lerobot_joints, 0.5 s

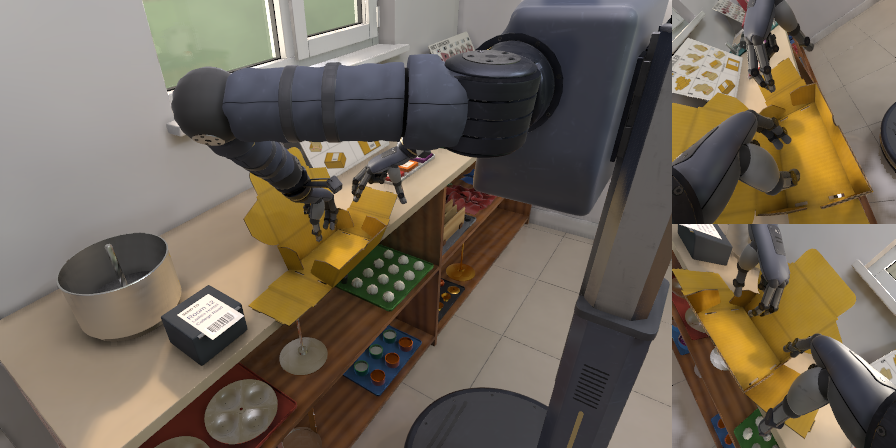R joints 15 35 -42 126 20 -70 25, 432 -86 909, 8 5 -100, 85 51 9, 96, tips 15 -12 123, 24 106 124, 6 106 126, -10 40 66, -21 39 60. L joints 94 33 -132 99 -66 16 146, 477 82 889, -2 1 -100, -23 97 1, 37, tips 15 -20 125, 24 -73 125, 6 -73 125, -10 -41 66, -22 -39 60. Torso joints 776. Base. Camera -120 715 1433, 56 -64 -52, -78 -62 -8
{"right_j1.pos": 15.0, "right_j2.pos": 34.6, "right_j3.pos": -42.5, "right_j4.pos": 125.7, "right_j5.pos": 20.4, "right_j6.pos": -70.0, "right_j7.pos": 24.8, "right_grip.pos": 100, "right_thumb_x.pos": 15.0, "right_thumb_y.pos": -12.0, "right_thumb_z.pos": 122.9, "right_index_x.pos": 23.8, "right_index_y.pos": 105.9, "right_index_z.pos": 124.1, "right_middle_x.pos": 6.0, "right_middle_y.pos": 106.3, "right_middle_z.pos": 125.6, "right_ring_x.pos": -9.8, "right_ring_y.pos": 40.5, "right_ring_z.pos": 66.3, "right_little_x.pos": -21.5, "right_little_y.pos": 39.2, "right_little_z.pos": 59.8, "left_j1.pos": 94.3, "left_j2.pos": 33.4, "left_j3.pos": -132.0, "left_j4.pos": 99.2, "left_j5.pos": -66.2, "left_j6.pos": 16.2, "left_j7.pos": 145.7, "left_grip.pos": 39, "left_thumb_x.pos": 15.3, "left_thumb_y.pos": -20.5, "left_thumb_z.pos": 124.8, "left_index_x.pos": 23.9, "left_index_y.pos": -73.1, "left_index_z.pos": 125.4, "left_middle_x.pos": 6.0, "left_middle_y.pos": -72.8, "left_middle_z.pos": 125.2, "left_ring_x.pos": -9.7, "left_ring_y.pos": -40.6, "left_ring_z.pos": 66.3, "left_little_x.pos": -21.6, "left_little_y.pos": -38.9, "left_little_z.pos": 59.9, "t1.pos": 776.0, "forward.pos": 0.0, "left.pos": 0.0, "turn_left.pos": 0.0}

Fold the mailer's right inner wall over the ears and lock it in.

{"right_j1.pos": 14.7, "right_j2.pos": 22.0, "right_j3.pos": -48.9, "right_j4.pos": 121.4, "right_j5.pos": 3.1, "right_j6.pos": -79.5, "right_j7.pos": 32.2, "right_grip.pos": 100, "right_thumb_x.pos": 15.0, "right_thumb_y.pos": -12.1, "right_thumb_z.pos": 123.5, "right_index_x.pos": 23.7, "right_index_y.pos": 106.0, "right_index_z.pos": 124.1, "right_middle_x.pos": 6.4, "right_middle_y.pos": 107.0, "right_middle_z.pos": 124.8, "right_ring_x.pos": -9.8, "right_ring_y.pos": 40.5, "right_ring_z.pos": 66.4, "right_little_x.pos": -21.3, "right_little_y.pos": 39.2, "right_little_z.pos": 59.9, "left_j1.pos": 87.6, "left_j2.pos": 31.5, "left_j3.pos": -131.7, "left_j4.pos": 93.8, "left_j5.pos": -66.3, "left_j6.pos": 13.0, "left_j7.pos": 143.7, "left_grip.pos": 39, "left_thumb_x.pos": 15.5, "left_thumb_y.pos": -20.6, "left_thumb_z.pos": 124.8, "left_index_x.pos": 24.3, "left_index_y.pos": -72.7, "left_index_z.pos": 125.5, "left_middle_x.pos": 6.0, "left_middle_y.pos": -72.8, "left_middle_z.pos": 125.2, "left_ring_x.pos": -9.7, "left_ring_y.pos": -40.6, "left_ring_z.pos": 66.4, "left_little_x.pos": -21.4, "left_little_y.pos": -39.0, "left_little_z.pos": 60.0, "t1.pos": 775.9, "forward.pos": 0.0, "left.pos": 0.0, "turn_left.pos": 0.0}
